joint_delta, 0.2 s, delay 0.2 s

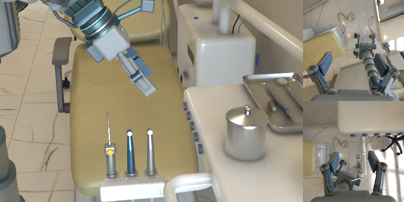R joints 123 23 -108 131 -111 65 -88, 414 12 1038, 53 24 -81, 41 -91 0, 70. L joints 138 36 -119 78 -56 98 -145, 522 255 1206, 0 0 -100, 0 -100 0, 96. Torso joints 341. Camera 704 -818 1433, -29 85 -45, 95 31 -2

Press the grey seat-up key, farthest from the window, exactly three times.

R553524544504592513459526 L499499500498499500499500
